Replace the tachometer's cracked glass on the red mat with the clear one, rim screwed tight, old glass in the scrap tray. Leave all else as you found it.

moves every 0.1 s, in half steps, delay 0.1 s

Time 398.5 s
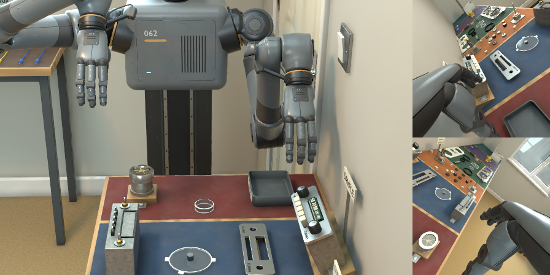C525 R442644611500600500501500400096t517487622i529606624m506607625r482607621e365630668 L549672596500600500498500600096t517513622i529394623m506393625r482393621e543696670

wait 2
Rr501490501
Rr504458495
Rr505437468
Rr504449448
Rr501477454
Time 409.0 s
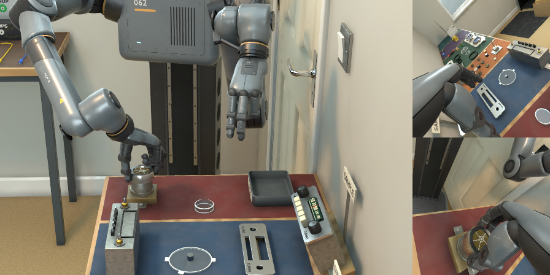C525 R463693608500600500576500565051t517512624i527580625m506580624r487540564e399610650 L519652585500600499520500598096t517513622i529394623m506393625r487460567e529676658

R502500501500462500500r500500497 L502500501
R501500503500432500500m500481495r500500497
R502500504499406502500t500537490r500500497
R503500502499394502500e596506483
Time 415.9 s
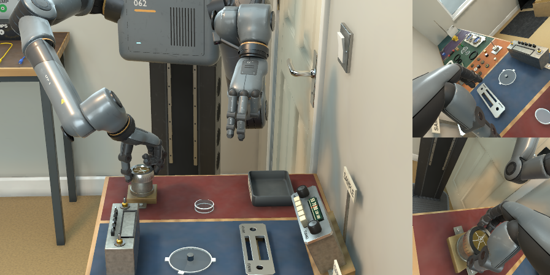C525 R463693608500600500575500566055t517509623i527581625m506580625r487540566e398613651 L519652585500600499520500598096t517513622i529394623m506393625r487460567e529677657

R498500499500496500500t501523497i499491499m500492497r500500498
R498500499500482500500t503536493i499484498m500486496r500500497
R499500502500464500500t503537491i499482497m500483495
R502500501500434500500t503538491i498480497m500480495r500500497 L500500500
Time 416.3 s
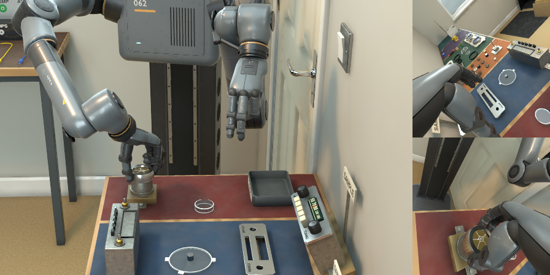C525 R463693608500600500565500576050t516513623i527580625m506580624r487540564e401614649 L519652585500600500520500598096t517513622i529394623m506393625r487460567e529677657

R503500502499408502500i498480496r500500497
R503500502499396502500
R502500501499392502500t504538490m500481495r500500497
R504500501499392502500 L502500501
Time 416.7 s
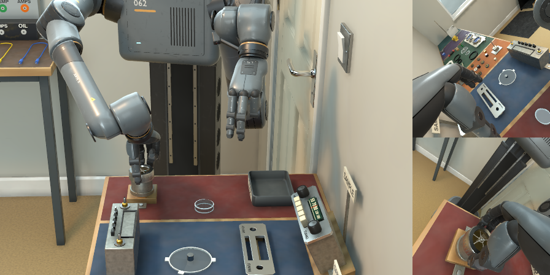C525 R463693608500600500498500600050t516512624i526579625m506579625r487540561e419616646 L519652585500600499520500598096t517513622i529394623m506393625r487460567e529677657

R504500501499392502500
R504500501500392500500m500482495r500501498
R506500502500392500500e535450505
R506500502497394501500
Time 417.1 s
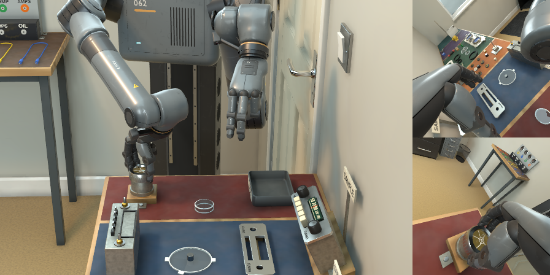C525 R463693608500600500426500568050t517513624i527580625m506579625r487541558e429609647 L519652585500600500520500598096t517513622i529394623m506393625r487460567e529677658

R506500502497394501500t502537490r500501499
R506500502500392500500
R506500502500392500500
R506500502498392499500
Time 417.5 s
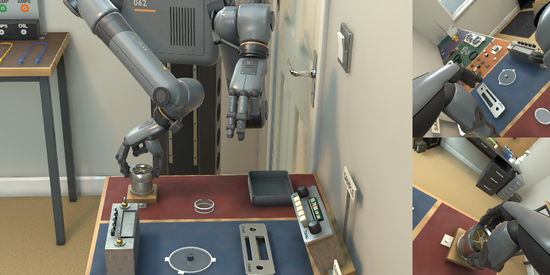C525 R463693607499600500400499496050t516514623i527581624m506580625r487542557e429596649 L519652585500600500520500598096t517513622i529394623m506393625r487460567e529677658

R508500503499392497500
R507500504501392498500
R507500504500392500500e465444520
R507498504499392497500e459450521
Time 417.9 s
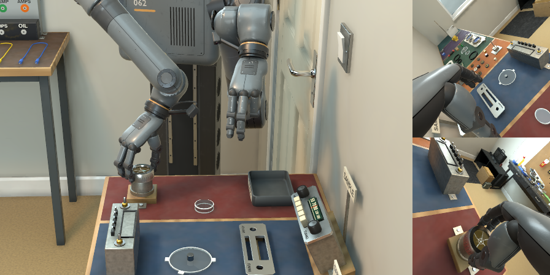C525 R463693607499600500434499425050t515514623i527580624m506580625r487542557e423584652 L519652585500600500520500598096t517513622i529394623m506393625r487460567e529676658

R505498503499392497500
R505498503499392497500
R504498505499398497500
R504498505501420498500 L500500500
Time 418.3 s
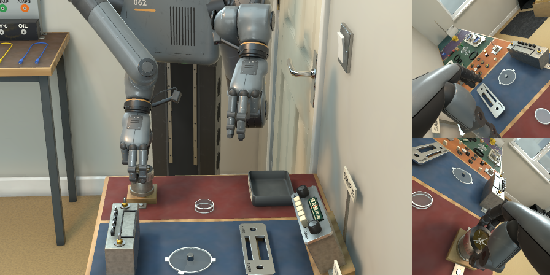C525 R463693607500600499507499400050t514514623i527580624m506580625r487542557e411577656 L519652585500600500520500598096t517513622i529394623m506393625r487460567e529676658

R502498504500444500500t506536490m500479494r500501499
R502498504500472500500
R504498505501492498500
hold
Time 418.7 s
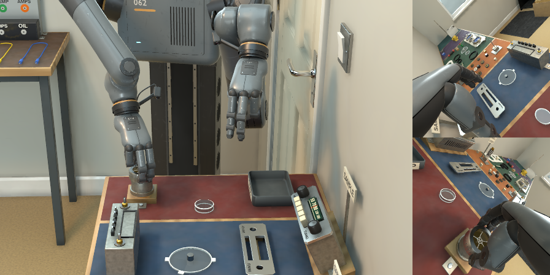C525 R463693607499600500533500405050t515514623i527580624m506580625r486543556e408576658 L519652585500600500520500598096t517513622i529394623m506393625r487460567e529676658

hold
R503500502t503519497i499489499m500489498
R502500501t499500500i500499500m500499500
R501500503500504500500t500499500i500501500m500501500
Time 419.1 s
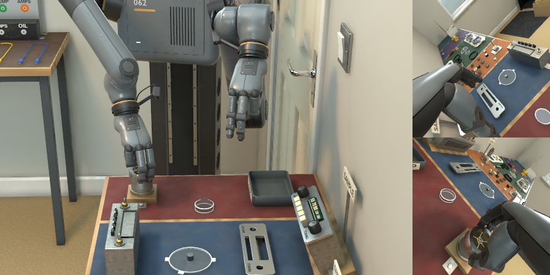C525 R463693607500600500533500405052t515512623i527581625m506581625r486543556e408576658 L519652585500600499520500598096t517513622i529394623m506393625r487460567e529676658

R501500503500508500500t500499500i500502500m500502500
R501500503501520498500t500499500i500502500m500502500e508502498
R502500501501536498500t500498500i500502500m500502500
R502500501500566500500t501492500i501508500m500508500r500499504
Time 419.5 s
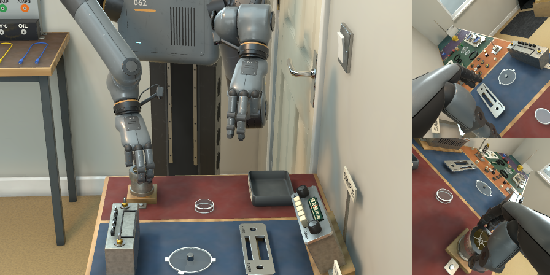C525 R463693607500600500518500402057t515510623i527584625m506584625r486543556e410577657 L519652585500600500520500598096t517513622i529394623m506393625r487460567e529677658

R501500498502592501500t502494500m500508499r500497506e544518481
R501500498502604501500t502497500i500503500m500504499r500498507
R503500499502606501500i500498500m500498500r500499506
R502502501502608501500t500501500r500500504
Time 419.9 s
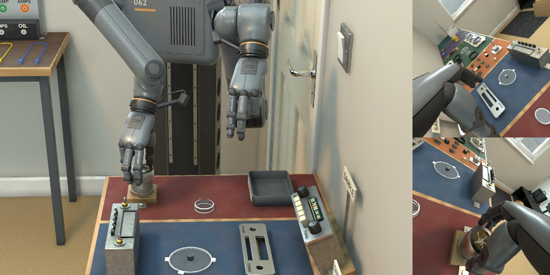C525 R463693607500600500448500415068t517505623i527589625m506590624r487540564e419582653 L519652585500600499520501598096t517513622i529394623m506393625r487460567e529676658

R500500500500608500500t500501500r500500503
R500500500500606500500
R500500500502604501500
R500502500502606501500
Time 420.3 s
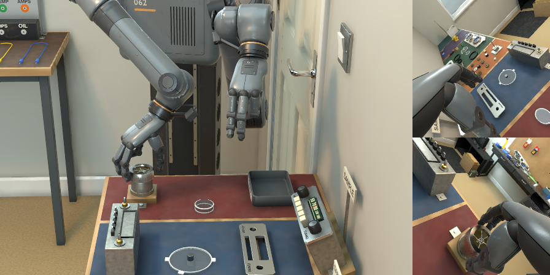C525 R463693608500600500402500479065t517505623i527587625m506588625r487540566e427594649 L519652585500600499520501598096t517513622i529394623m506393625r487460567e529676658

R500502500502606501500e520556492
R500500500500604500500
R498500499500604500500
R497500501501606498500
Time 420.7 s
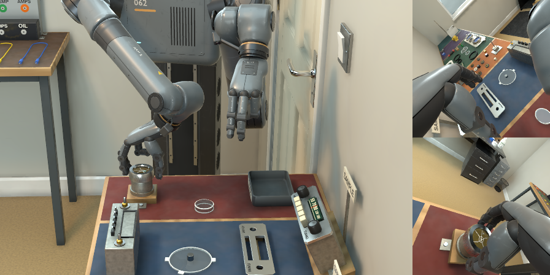C525 R463693608500600500417500556065t517505623i527587625m506588625r487540566e430607647 L519652585500600499520501598096t517513622i529394623m506393625r487460567e529677658

R497500501501604498500
R496500499500604500500
R498502499500604500500
R500500500500606500500
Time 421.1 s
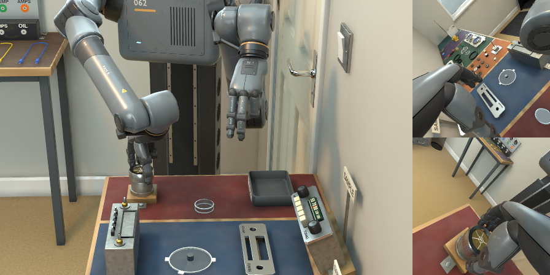C525 R463693608500600500481500598065t517505623i527587625m506588625r487540566e422616646 L519652585500600499520501598096t517513622i529394623m506393625r487460567e529677658

R497500501500606500500e422500505
R497498501498606499500
R497498501499602497500
R499498502499580497500
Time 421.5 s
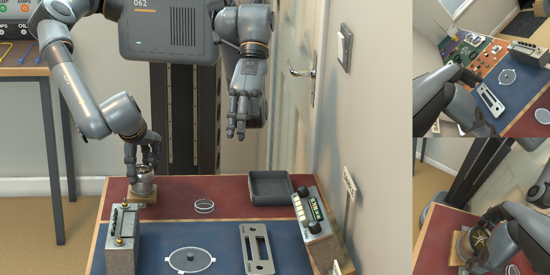C525 R463693608500600500557500582065t517505623i527587625m506588625r487540566e404615649 L519652585500600500520500598096t517513622i529394623m506393625r487460567e529677658

R499498502501554498500
R503498499500528500500 L503500499
hold
R502500501498500499500
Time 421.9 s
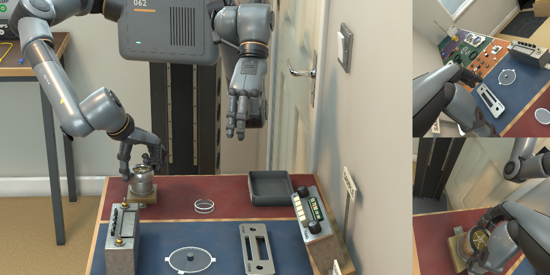C525 R463693608500600500576500565065t517505623i527587625m506588625r487540566e397614651 L519652585500600500520500598096t517513622i529394623m506393625r487460567e529677658

hold
hold
Rt500504500i500497500m500497500
R500500500t500506500i500495500m500495500 L498500499
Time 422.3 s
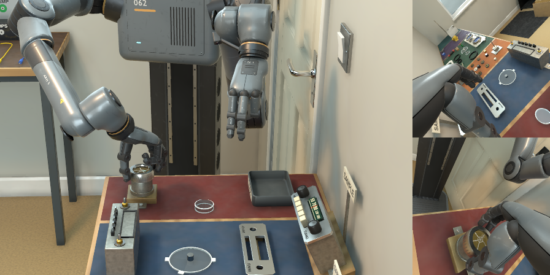C525 R463693608500600500576500565064t517506623i527587625m506587625r487540566e396614651 L519652585500600499520500598096t517513622i529394623m506393625r487460567e529677658

R500500500500498500500t500506500i500495500m500495500
Rt500505500i500495500m500495500
R500500500500498500500t500500501i500495500m500495500
Rt500499500i500499500m500495500
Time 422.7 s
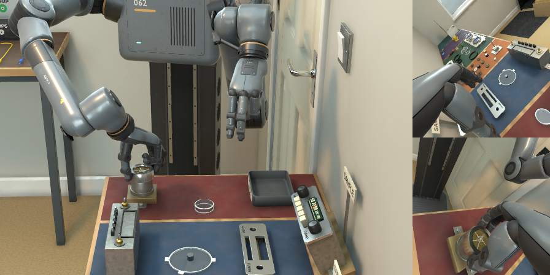C525 R463693608500600500575500566054t517510624i527581625m506581625r487540566e397614651 L519652584500600499520500598096t517513622i529394623m506393625r487460567e529676658

Rt501508500i500497500m500497499
R500500500500496500500t501523497i499491499m500492498r500500498
R500500500500482500500t503536493i499484498m500486496r500500497
R500500500500464500500t503538490i499482497m500483495
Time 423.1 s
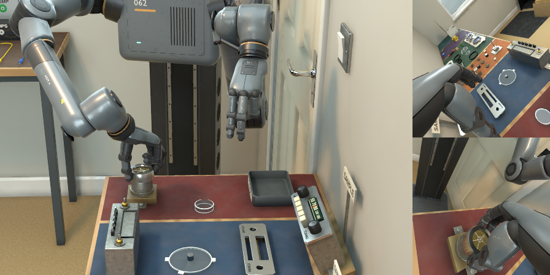C525 R463693608500600500571500570051t517513624i527580625m506580625r487540565e398614650 L519652584500600499520500598096t517513622i529394623m506393625r487460567e529676658

R502500501499436502500t503538490i498480497m500481495r500500497
R502500501499412502500r500500497
R503502502499400502500 L503500502
R503502502499396502500r500500497
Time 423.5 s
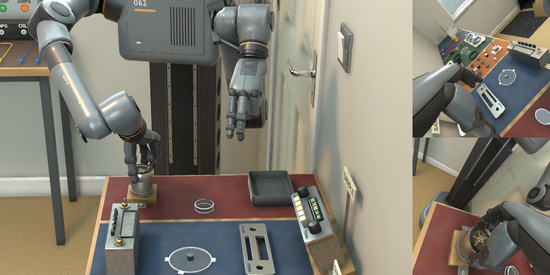C525 R463693608501600500520500598050t516513624i527580625m506580625r487540561e413616647 L519652585500600499520500598096t517513622i529394623m506393625r487460567e529677658

R503502502499396502500
R503502502499396502500
R503502502499398502500r500501498e548468501
R503502502499398502500
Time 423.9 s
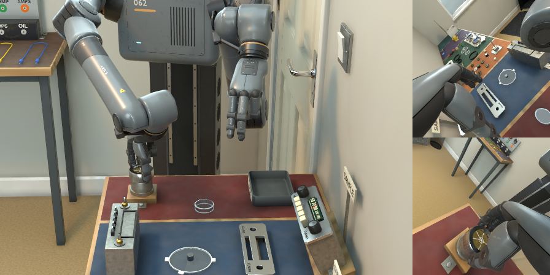C525 R463693607500600500446500584050t517513624i527580625m506580625r487541559e427612646 L519652585500600500520500598096t517513622i529394623m506393625r487460567e529676658

R503502502500398500500
R504502501498398499500r500501499
R504502501498398499500e504440508
R503502502498396499500
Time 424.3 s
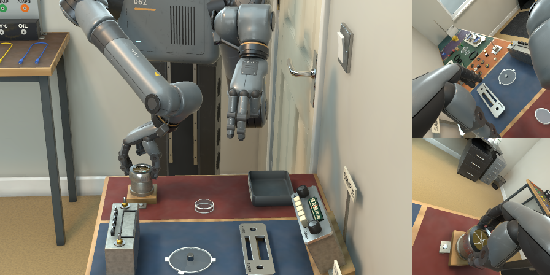C525 R463693607500600500403500524050t517514624i527581625m506580625r487542557e429601648 L519652585500600499520500598096t517513622i529394623m506393625r487460567e529676658

R504502501500398500500
R504502501500398500500
R503502502499398497500
R503502502499396497500
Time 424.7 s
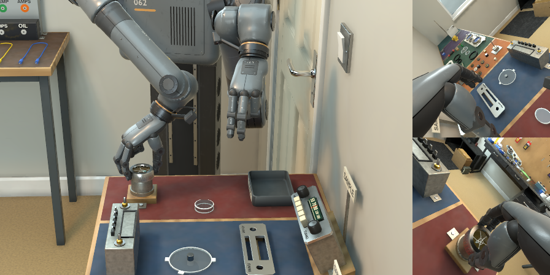C525 R463693607499600500413499450050t516514624i527581625m506580625r487542557e425589650 L519652585500600499520500598096t517513622i529394623m506393625r487460567e529676658

R503500502499398497500e462450520
R503500502501398498500
R503498502500398500500
R503498502498400499500
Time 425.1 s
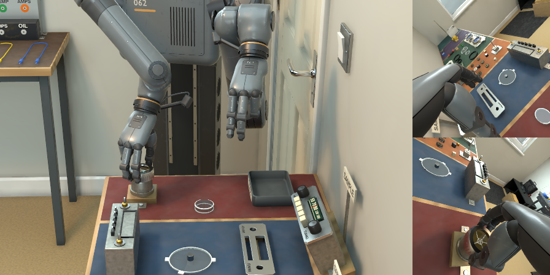C525 R463693607499600500472499404050t515514624i527580625m506580625r487542557e415580655 L519652585500600500520500598096t517513622i529394623m506393625r487460567e529677658

R502496501499418497500
R501496503501438498500
R502496501500452500500t506537490i498480496r500501499
R502498501500464500500
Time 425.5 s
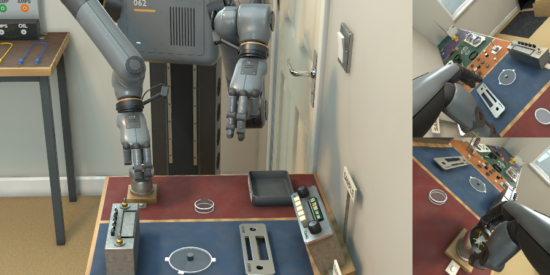C525 R463692607500600500524500403050t515514624i527580625m506580625r486543557e407577657 L519652585500600500520500598096t517513622i529394623m506393625r487460567e529677658

R499498502500480500500 L500500500
hold
hold
R502496501501500498500 Lt500497501i500502501m500503500
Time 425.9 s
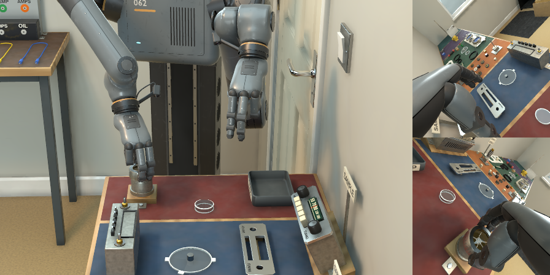C525 R463692607500600500532500405050t516514624i527580625m506580625r486543556e407576658 L519652585500600500520500598096t517513622i529394623m506393625r487460567e529677658

R500494500 Lt500492502i499508501m500508500e507500500
R500484500 Lt500488502i499511501m500512500
R501474498 Lt500489501i499512500m500512500
R498458496 Lt500489500i499511500m500512500
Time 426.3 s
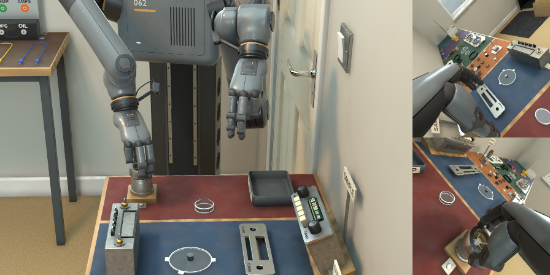C525 R463689607500600500533500405050t516513624i527580625m506580625r486543556e407574660 L519652585500600500520500598080t517501624i528406625m506405625r487460567e530677658

R495446489500502500500e498464525 Lt500491499i499512500m500512500
R488442471499506502500e472484520 Lt500490500i500505500m500506500
R483446450498510499500e450510510 L496500502t500496500i500505500m500505500
R474454432500512500500e453522502 L487504505500498500500t500499500i500501500m500501500e512504503
